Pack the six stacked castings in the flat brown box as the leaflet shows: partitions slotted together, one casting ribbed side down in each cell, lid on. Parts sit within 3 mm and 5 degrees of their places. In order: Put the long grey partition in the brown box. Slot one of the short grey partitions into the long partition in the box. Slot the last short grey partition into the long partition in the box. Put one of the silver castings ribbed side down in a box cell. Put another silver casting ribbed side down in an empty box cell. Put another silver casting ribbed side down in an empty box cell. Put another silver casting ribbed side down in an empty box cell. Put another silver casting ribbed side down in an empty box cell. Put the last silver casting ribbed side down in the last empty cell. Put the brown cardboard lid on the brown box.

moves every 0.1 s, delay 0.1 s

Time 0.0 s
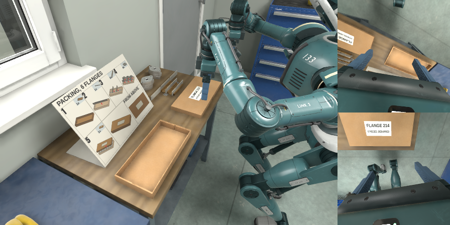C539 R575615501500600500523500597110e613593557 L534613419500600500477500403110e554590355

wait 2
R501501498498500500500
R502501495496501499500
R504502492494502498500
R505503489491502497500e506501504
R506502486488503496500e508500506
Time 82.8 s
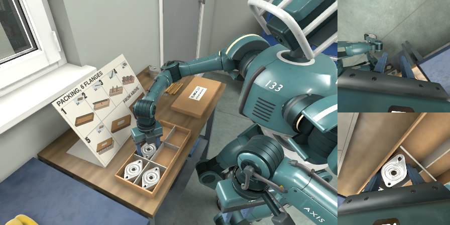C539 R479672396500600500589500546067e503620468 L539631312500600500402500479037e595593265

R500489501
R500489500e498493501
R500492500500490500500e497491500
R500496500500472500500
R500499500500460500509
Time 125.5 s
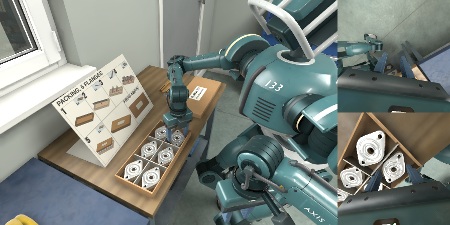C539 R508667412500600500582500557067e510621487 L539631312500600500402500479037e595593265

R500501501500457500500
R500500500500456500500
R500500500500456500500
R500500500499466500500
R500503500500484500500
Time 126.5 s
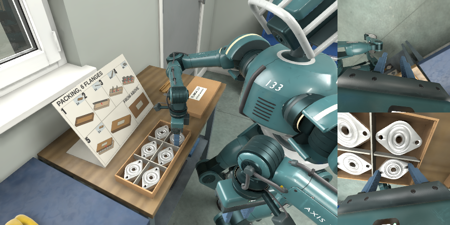C539 R508668412500600501512499599076e509618487 L539631312500600500402500479037e595593265

R502503500499521499500
R501503500500522499500e501503502
R500503500499519500500
R501503500499513500500
R502504500499506499500
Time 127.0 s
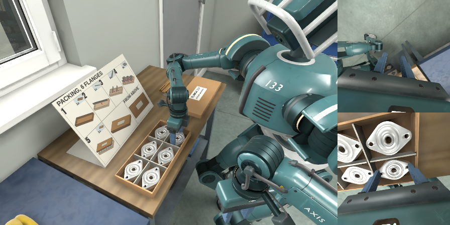C539 R508668412499600500545500589076e509620487 L539631312500600500402500479037e595593265

hold
hold
hold
hold
R501503500499504500500
R501503500499507500500
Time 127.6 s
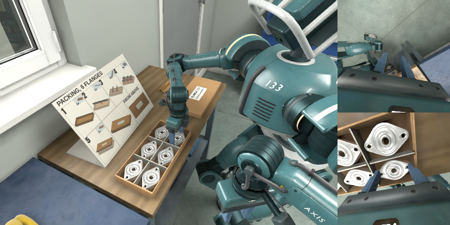C539 R508668412500600501549500587076e509620487 L539631312500600500402500479037e595593265

hold
R501503500499502499500
hold
hold
hold
R501489500
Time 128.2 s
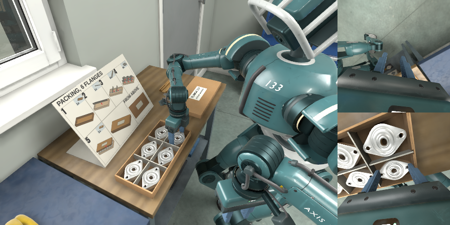C539 R508668413500600500552500585076e509620487 L539631312500600500402500479037e595593265

R502476501499500500494
R502471504500495500500
R504475509500489500487
R506482512500485500500
R507489513500484500493
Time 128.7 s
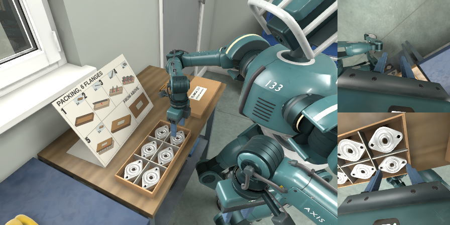C539 R509656415500600500542500591062e509614490 L539631312500600500402500479037e595593265

R506492513500483500500
R507492513500483500492
R507492513500483500500e505489512
R507492513500483500493e506490513
R506492513500483500500
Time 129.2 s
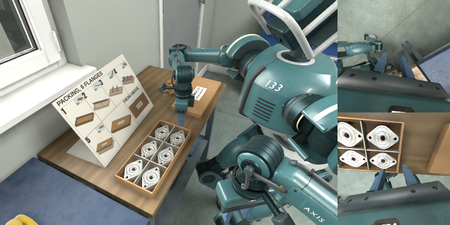C539 R513651422500600500510500599043e512610497 L539631312500600500402500479037e595593265

R506493512500484500496
R505494510500487500500
R504496508500491500500
R502498504500495500500
hold
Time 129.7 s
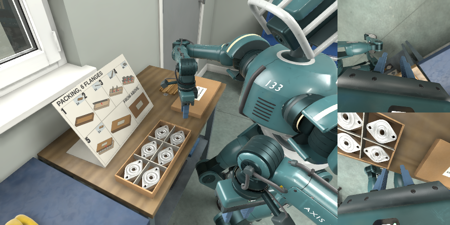C539 R516648428500600500486500599036e515608502 L539631312500600500402500479037e595593265

hold
B499500499
B499500493
B499500483
B499501470
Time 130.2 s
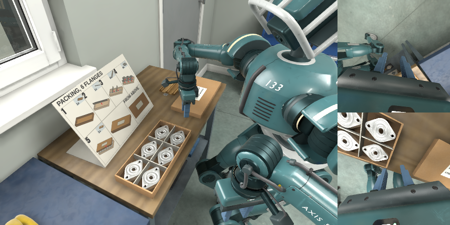C539 R517648430500600500488500599036e518608504 L537631313500600500402500482037e592593265

B498501458
B497501448
B496502440
B496502433
B496502430
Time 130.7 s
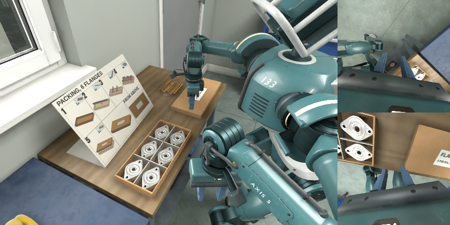C539 R527648446500600500509500600036e543608518 L522631327500600500400500502037e565593269

B496502426
B496502426
B496503426
B496502431
B496502437
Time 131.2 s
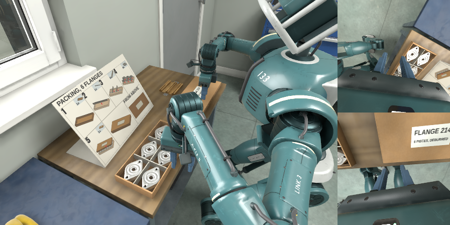C539 R545648463500600500537500593036e580608528 L507631351500600500405500530037e532593283

B497502444
B497501452
B498501463
B499501476
B499500488
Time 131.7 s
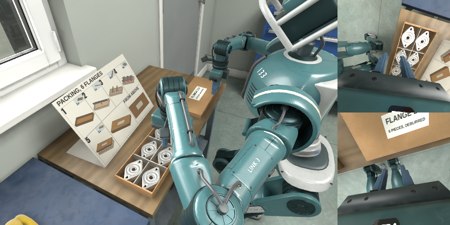C539 R557648471500600500551501586036e603608529 L501631367500600500411500546037e515593295

hold
hold
hold
hold
hold
R501501507500495500500 L503504512
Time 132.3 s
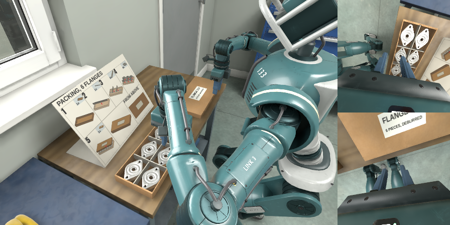C539 R558648471500600500552500586036e604608529 L501631367500600500411500546037e515593296

R501501515500490500500 L505508526
R502502522500486500500 L507511538
R503503525500483500500 L509513544
R502503527500482500500 L510514547
R502503528500482501500 L510514547
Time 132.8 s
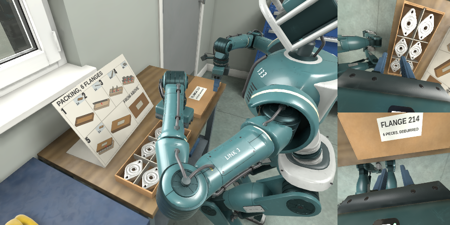C539 R559649481500600499530500595036e616606531 L505637385500600500411500546037e499596315

R502503527501482501500 L509514546e478503549
R502503527501482500500 L509513547
R503503526500482500500 L509513547
R503503527500481500500 L510514547
R502503527500482500500 L510513546
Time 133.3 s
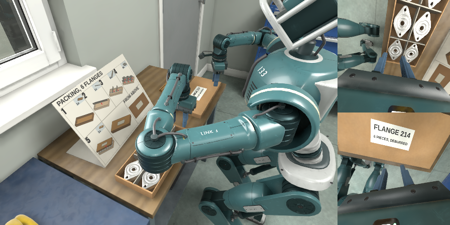C539 R560651497500600499495501600036e628603531 L510644411500600499411500546037e490599343

R502504526501482500500 L509514546
R502504527501482501500 L509514547501501500500
R502503527500482501500 L509513546e504502547
R503503527500482500500 L509513547e507503547
R502504526500482500500 L508513546e510507543
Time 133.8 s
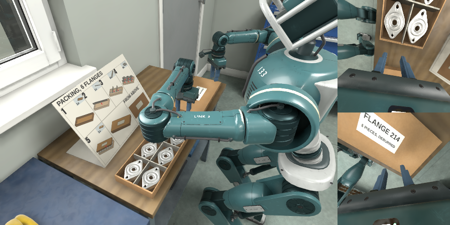C539 R562653512500600499461500592036e635601530 L516652437500600500412501547037e492602370

R502504526501482500500 L508517544e513507542
R502504526501482500500 L508521538
R502504527500482500500 L504523522
R503504527500482501500 L501522507
R503504526501482501500 L499514500
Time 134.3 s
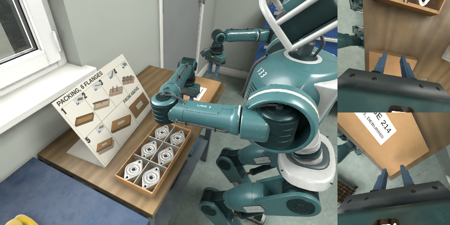C539 R563655528500600499430500571036e639600530 L519664456500600500412501547037e497608384

R502505526501482500500
R502508526500482500500
R502512524500483500500
R501518515501490500500 L500500500
R500522505501496500500
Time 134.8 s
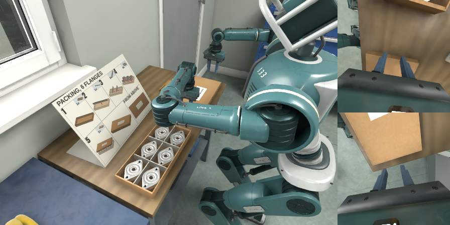C539 R564660540500600499412500548036e639601529 L519665456500600500412500547037e497608384

R500515500
hold
R500500500
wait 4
R499499500
hold
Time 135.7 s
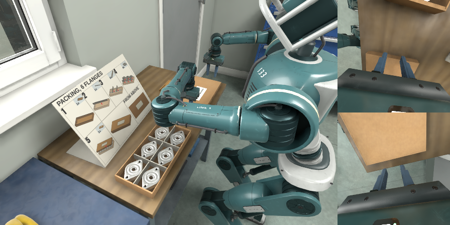C539 R565665541500600500412500547036e638602529 L519665456500600500412500547037e497608384

R499500500
hold
hold
R495505498 L498509498
R491511496500499500500 L496517497500499500500
R493515496 L497518500
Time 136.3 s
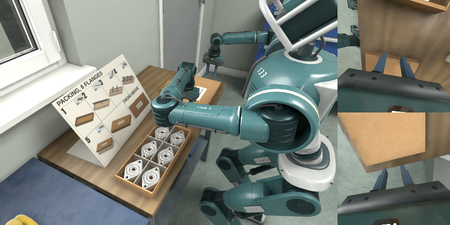C539 R563667540500600500412500547036e636603530 L519668455500600500412500547037e497610383

R496515497 L500514503
R498512497 L502508502
R498508496
R498504496 L500500501
R498502497 L501500502
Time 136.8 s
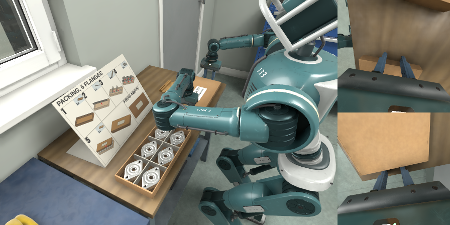C539 R561673538500600500411500546036e634605530 L519673456500600500411500546037e498612384

R499500498 L501500503
R498500497 L502500504500500500500
hold
R498500496 L502499503
R498497496 L502496503
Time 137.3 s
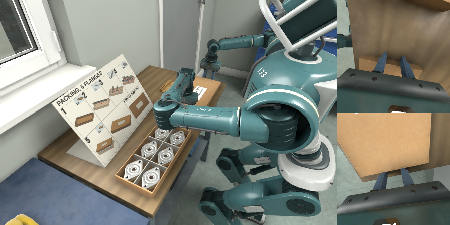C539 R561673538501600501411500546036e634606530 L518673456500600499411500545037e498612385

R498492496 L503491503
R497485496 L503485503
R497481496 L502481503
R498481496 L502480503
R498484496 L503483503
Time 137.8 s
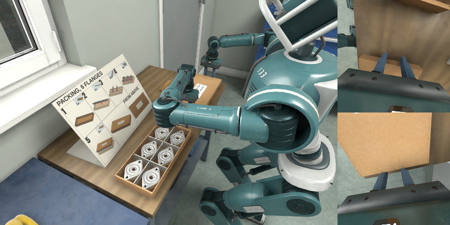C539 R561667538501600501411500546036e635604530 L518666456500600499411500545037e498609385

R497490497 L503490503
hold
hold
hold
R494492488e497497501 L498491495
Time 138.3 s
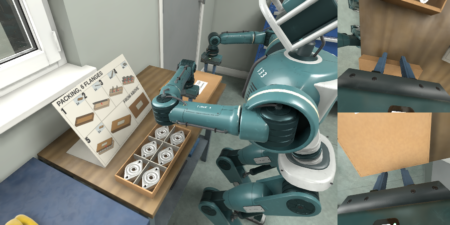C539 R561663538501600501411500546036e635603530 L518663456500600499411500545037e498608385

R489483478e492496502 L493482485
R484477468 L488477475
R480478462 L485478468e487486465
R477485457 L482485463
R475493453 L480492459
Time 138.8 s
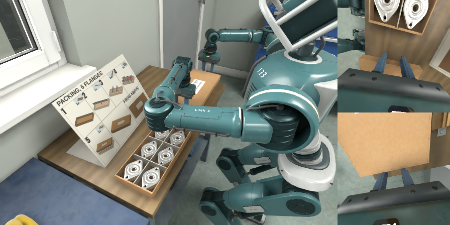C539 R552654522501600501411500546036e627603531 L510654440499600500411500545037e491602368

R475497452498499501500 L480497458
R475498452 L480499458
R475499452 L480499458
R475500452e458505493 L480500459
R475499451 L479500458501500499500
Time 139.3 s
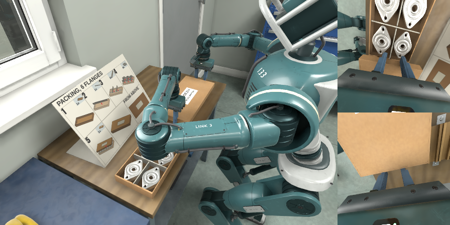C539 R539653498501600501411500546036e606608530 L498653416499600499411500545037e491602342

R475499451 L480499458
R475499452499499500500 L480499458e512493459
R475499451 L479500458500500499500
R475499451 L479499458
R475499452 L479499458501499500500
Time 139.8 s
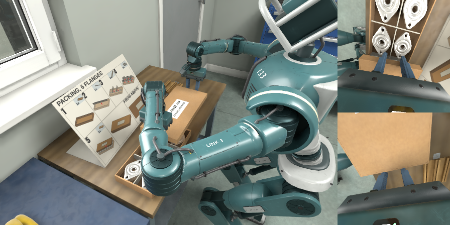C539 R526653474501600501411501545036e583611521 L485653391500600499411500545037e498600318

R475499452 L479500458
R475499451e462500469 L479500458
R475499451e464497467 L479499458
R476499452 L479499459
R477499454498499501500 L480500460
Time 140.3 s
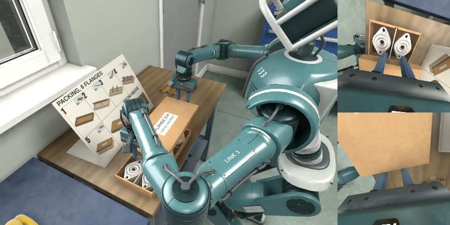C539 R513653449501600501411501545036e562611504 L473653367500600499410500544037e509598301

R478499456 L482500463
R482499465 L486500471
R487499474 L490500481
R492499485 L495499492
hold
